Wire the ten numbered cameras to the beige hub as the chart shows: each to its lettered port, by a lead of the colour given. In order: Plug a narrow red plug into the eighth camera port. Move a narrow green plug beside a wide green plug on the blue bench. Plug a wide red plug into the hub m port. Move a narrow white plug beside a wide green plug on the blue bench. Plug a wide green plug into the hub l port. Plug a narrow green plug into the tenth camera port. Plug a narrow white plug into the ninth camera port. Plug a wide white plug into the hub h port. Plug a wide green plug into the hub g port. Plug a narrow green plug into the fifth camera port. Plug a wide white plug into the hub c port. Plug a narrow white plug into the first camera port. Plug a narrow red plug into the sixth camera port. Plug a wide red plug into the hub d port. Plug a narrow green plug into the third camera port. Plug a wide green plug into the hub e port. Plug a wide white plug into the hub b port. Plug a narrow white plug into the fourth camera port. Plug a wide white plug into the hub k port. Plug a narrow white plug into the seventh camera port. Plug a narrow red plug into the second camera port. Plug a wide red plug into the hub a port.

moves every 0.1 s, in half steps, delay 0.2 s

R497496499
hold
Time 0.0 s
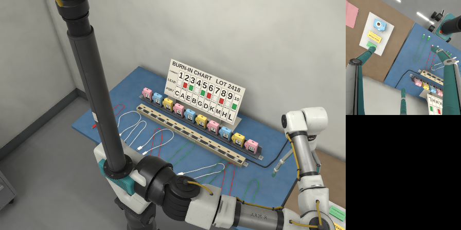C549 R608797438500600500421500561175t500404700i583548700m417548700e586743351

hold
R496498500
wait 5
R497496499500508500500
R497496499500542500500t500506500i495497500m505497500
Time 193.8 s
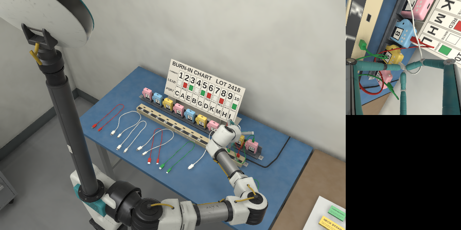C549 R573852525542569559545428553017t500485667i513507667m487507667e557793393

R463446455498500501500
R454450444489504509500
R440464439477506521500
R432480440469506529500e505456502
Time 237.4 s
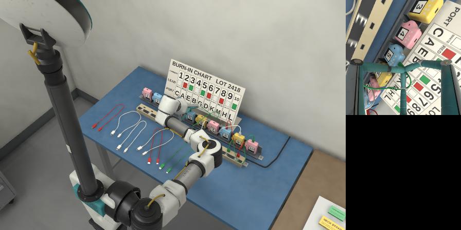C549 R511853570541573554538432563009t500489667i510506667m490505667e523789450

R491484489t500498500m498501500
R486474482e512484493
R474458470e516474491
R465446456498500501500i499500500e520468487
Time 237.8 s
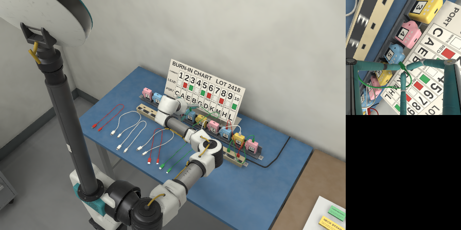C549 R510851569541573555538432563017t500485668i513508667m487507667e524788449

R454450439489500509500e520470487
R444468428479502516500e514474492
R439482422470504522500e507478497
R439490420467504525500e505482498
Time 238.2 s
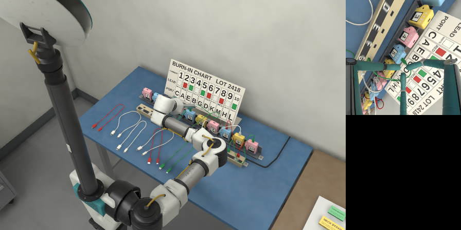C549 R502844557536579549542439567016t500485668i512508667m487507667e528782447

R436492419467504525500e504486498
R438496418467504525500e502492499
R437500421466504526500e500496500
R439504420466502526500
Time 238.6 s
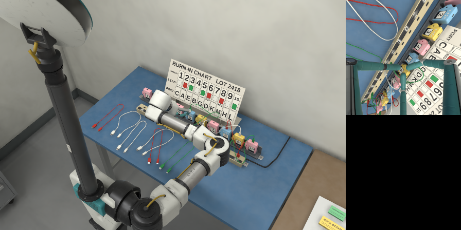C549 R491844543526590534550457575016t500485668i512508667m487507667e529779446

R439510420466502526500
R439514420467504525500
R440518424467504525500
R444522426467504523500
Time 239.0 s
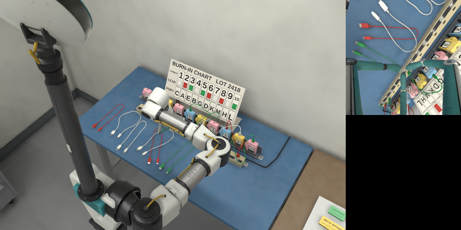C549 R480846527511598515557482580016t500485668i512508667m487507667e530781446

R450524435470502522500e499520498
R456524445475502518500
R471516465483502512500
hold
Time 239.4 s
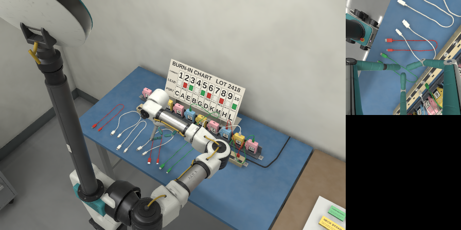C549 R469851513497600495559506581016t500485668i512508667m487507667e529785446

hold
hold
hold
B500505500
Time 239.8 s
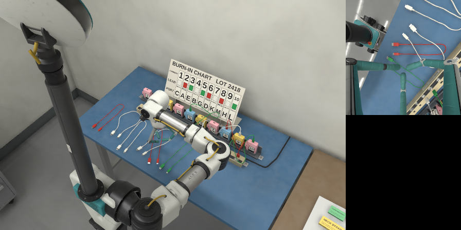C549 R468851512495600493559509580016t500485668i512508667m487507667e529785446

B499515500
B498526501
B497537501
B497546501
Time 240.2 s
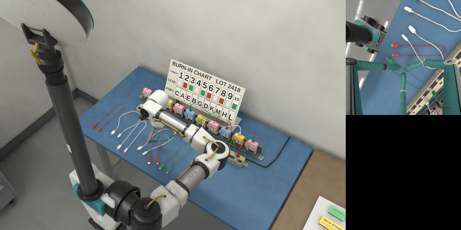C549 R465851514494600493559509580016t500485668i512508667m487507667e524785449

B496553501
B496558502
B495562502
B495565502
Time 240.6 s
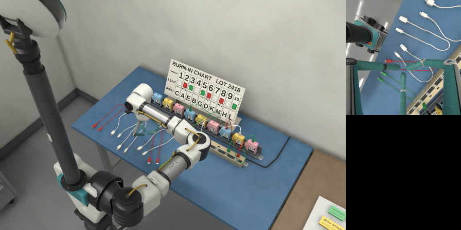C549 R441851529495600493559509580016t500485668i512508667m487507667e504785463

B495566502
B495566501
B495564501
B495560502
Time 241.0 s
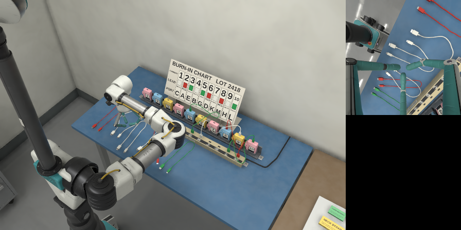C549 R419851543495600493558509581016t500485668i512508667m487507667e480785477

B496554502
B497547501
B497538501
B498529501
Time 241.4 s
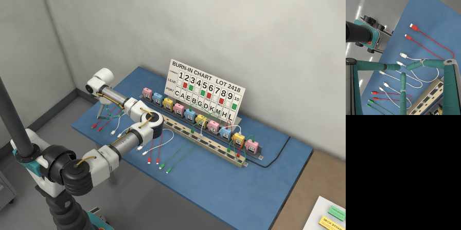C549 R398851556496600493558509581016t500485668i512508667m487507667e460785490

B499519501
hold
hold
hold
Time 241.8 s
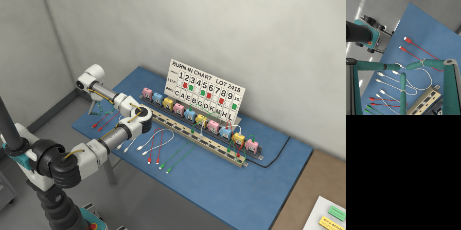C549 R389851561496600492558509581016t500485668i512508667m487507667e453785494

hold
hold
hold
R532504479497506503500 B500500500
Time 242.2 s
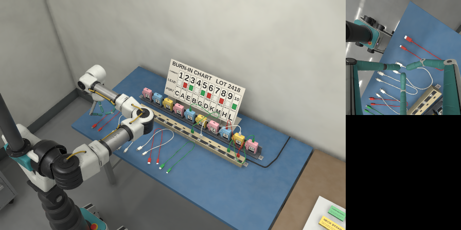C549 R391851560495600493558509581016t500485668i512508667m487507667e453785494

R567512458493510505500
R596518440491514508500
R600520434489514509500
R599520437489514509500
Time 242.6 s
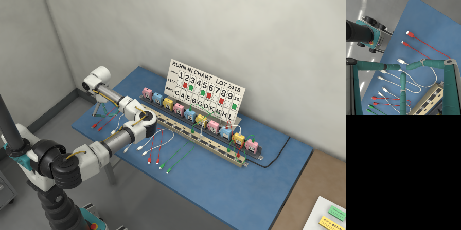C549 R403854552491599489562514577016t500485668i512508667m487507667e460787487

R595522438489514509500
R594526441489514509500e549508417
R593528439489514509500
R593532439491514508500
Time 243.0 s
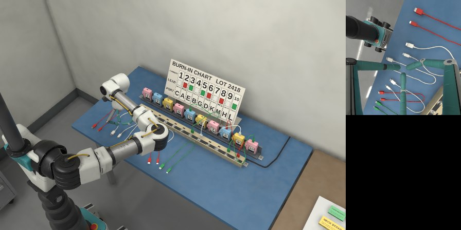C549 R420858541483597484568523570016t500485668i512508667m487507667e470790471

R592536440491514508500
R589542444491514508500
R580550449491512508500
R559552461492510506500
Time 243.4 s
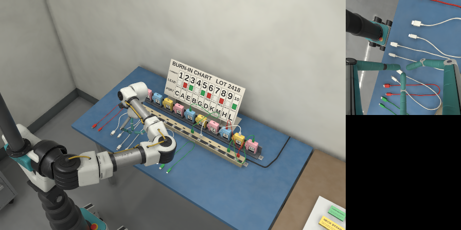C549 R434864532477595481571530563016t500485668i512508667m487507667e477792457

R537550475
R517532488
hold
hold
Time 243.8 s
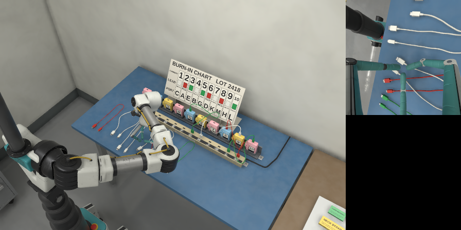C549 R443873526473594478573534559016t500485668i512508667m487507667e478796451

hold
Rt500502502
hold
Rt500496503
Rt500492503
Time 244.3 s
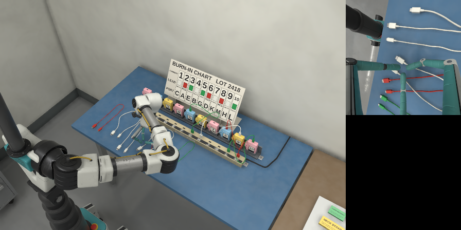C549 R443873526474594478573534559015t500487669i512508667m487507667e478796451

Rt500492503
R497498499t500492503
Rt500492503
Rt500492503
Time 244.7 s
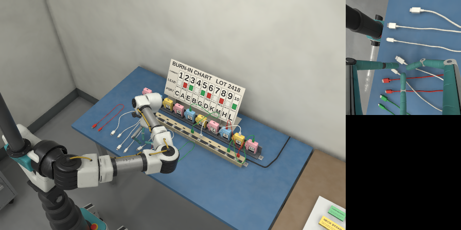C549 R443873526474594478573534559022t500477673i512508667m487507667e478796451

Rt500491502
Rt500491502
Rt500493502
Rt500496502
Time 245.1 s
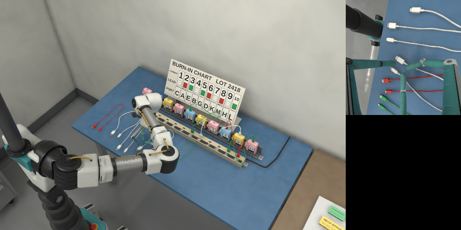C549 R443873526474594479573534559028t500467676i512508667m487507667e478796451

Rt500497502
R496502500t500497502
R486528493t500497502
R477554488500498500500t500497502e496522495
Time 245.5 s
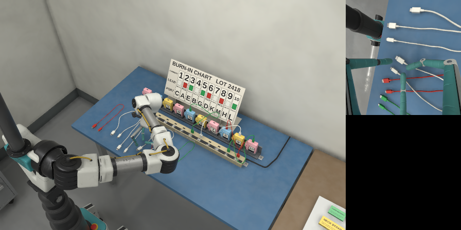C549 R443873526474594479573534559033t500460679i512508667m487507667e478796451

R479556487t500497502
R486538493t500497502
R495518498t500497502
Rt500496502
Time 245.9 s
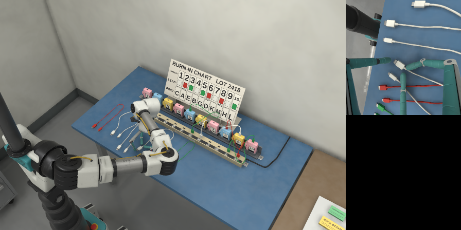C549 R440882524474594478573534560036t500456682i512508667m487507667e477800451

Rt500496502
Rt500496502
Rt500496502
Rt500515492i498499501m502500501
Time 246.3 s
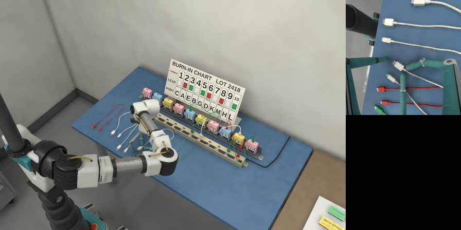C549 R440883524474594478573534560039t500450685i512507667m487507667e477800451

R497500499t500519486i496498501m504499501
R497498499t500516486
R497498499t500507490i496498500m504498500
R498498501t500505496i496498500m505498500
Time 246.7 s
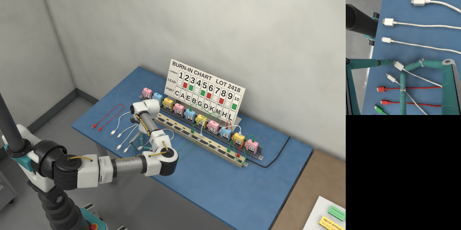C549 R441883524474594478573534560024t500468672i509505667m488506668e477800451

Rt500504498i496498500m505498500
R498500501t500505500i496498500m505498500
R498500501t500505500i500500499m500501500
R498500501t500505500i500501499
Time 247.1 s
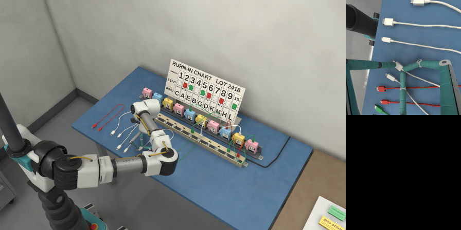C549 R441883525474594478573534560014t500475668i506503668m491503668e477800451

R498494501t500505500
R498488501t500505500
R501478502t500505500
R501468502t500505500
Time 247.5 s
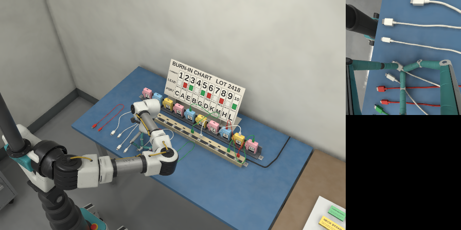C549 R441882525474594478573534560011t500481668i506504667m491504668e477800451

R502456504t500505500
R504448505t500505500
R508446508t500505500
R510450509t500505500
